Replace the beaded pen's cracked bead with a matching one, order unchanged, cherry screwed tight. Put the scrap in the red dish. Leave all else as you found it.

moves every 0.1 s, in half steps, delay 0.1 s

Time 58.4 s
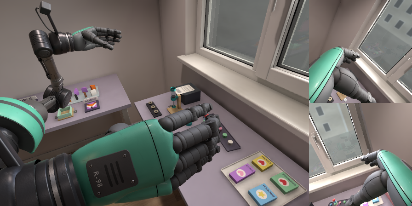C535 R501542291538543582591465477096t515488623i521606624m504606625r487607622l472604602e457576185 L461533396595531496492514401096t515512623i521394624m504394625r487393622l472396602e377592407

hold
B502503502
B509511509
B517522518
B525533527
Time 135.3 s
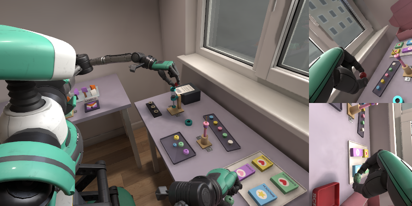C535 R539630295549585479539500592010t515528625i516563626m507544565r490542558l479541553e459571214 L515592416550583475426556537005t515468624i516441625m507455563r490457556l478458551e394574457

R499536440
R499526456
R500514477
hold
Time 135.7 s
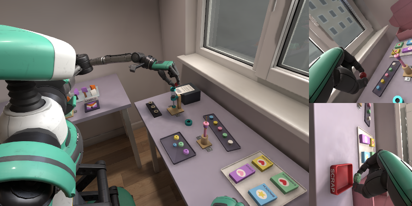C535 R539636283549585479540500592010t515528625i516563626m507544566r490542559l478540554e454565212 L515593416550583475426556537005t515468624i516441625m507455563r490457556l478458551e394574457

hold
R498500501
hold
R500502500
R505514504
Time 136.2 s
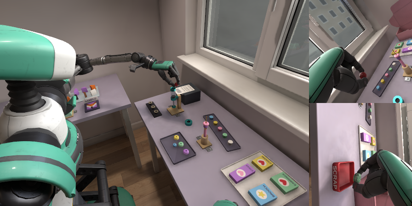C535 R539637283549585479540500592010t515528625i516563626m507544566r490542559l478540554e454566212 L515593416550583475426556537005t515468624i516441625m507455563r490457556l478458551e394574457

R511528510
R511538510
R509538507
R504532502
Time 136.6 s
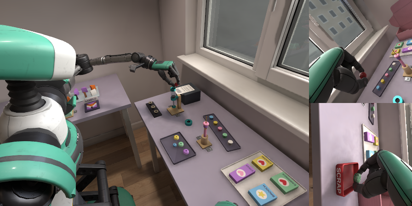C535 R541644285549585479540500592010t515528625i516563626m507544566r490542559l478540554e458570213 L515593416550583475426556537005t515468624i516441625m507455563r490457556l478458551e394574457

R501526502
R500514500
hold
Rt501506498i500494498m500500501
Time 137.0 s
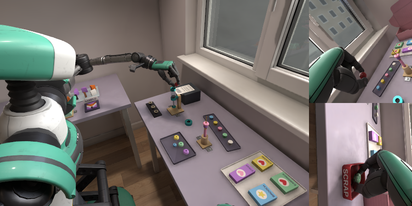C535 R541647285549585479540500592010t515528625i516563626m507544566r490542559l478540554e459572214 L515592416550583475426556537005t515468624i516441625m507455563r490457556l478458551e394574457

Rt501506499
Rt501505499i501495499
Rt500502500i500498500m500500499
Rt500499500i500501500
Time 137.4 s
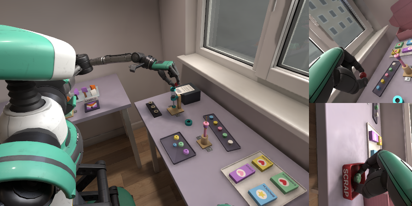C535 R541647285549585479540500592010t515528625i515563626m507544566r490542559l478540554e459572214 L515593416550583475426556537005t515468624i516441625m507455563r490457556l478458551e394574457

Rt500498500
Rt500498500i500502500
Rt500497500i500503500
Rt500496500i500506500m500500502r500500501l500500501
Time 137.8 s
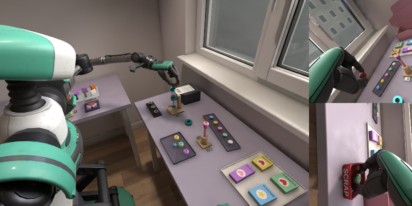C535 R541647285549585479540500592014t514526625i515565625m507544566r490542559l478540554e459572214 L515593416550583475426556537005t515468624i516441625m507455563r490457556l478458551e394574457

Rt501497500i500507500m500501504r500498503l501499502
Rm500500504r500499504l501498503
Rt501500500i500504500m499500506r500499505l501498503
R500496500l500500502
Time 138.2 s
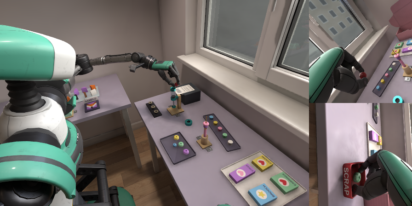C535 R541647285549585479540500592019t514523624i515570625m507544570r490541563l479538557e459572214 L515593416550583475426556537005t515468624i516441625m507455563r490457556l478458551e394574457

R500476500m500499503l500500502
R500448500t501503500i499500500m500500502r500500502l500501502
R499422503t500507499i500494499m501500500r500499500l500501501
R494410510t501511497i501490498m500500497r500500497l501501498
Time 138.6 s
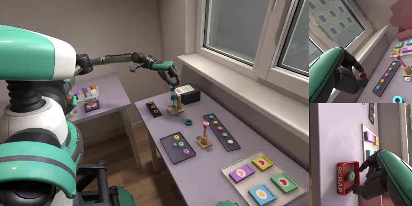C535 R541638285549585479540500592016t515526624i515571625m506543574r490540566l478539559e457568213 L515593416550583475426556537005t515468624i516441625m507455563r490457556l478458551e394574457

R488412535499500498500t500498500i500499500m500500501r500500501l500500501
R478426564498500497500i500502501
R471452592497500495500m500500502r500500502l500500502
R468476607496500493500
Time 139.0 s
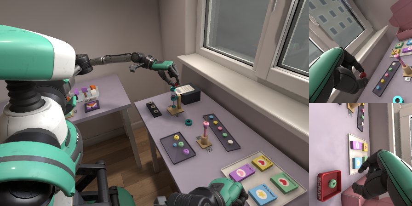C535 R537623297551583478540500592016t515525624i515569625m507543574r490540566l478539560e460571214 L515593416550583475426556537005t515468624i516441625m507455563r490457556l478458551e394574457

R467490613498500492500e580580548
R465494614498500492500
R464494615498500492500
R463496613498500492500
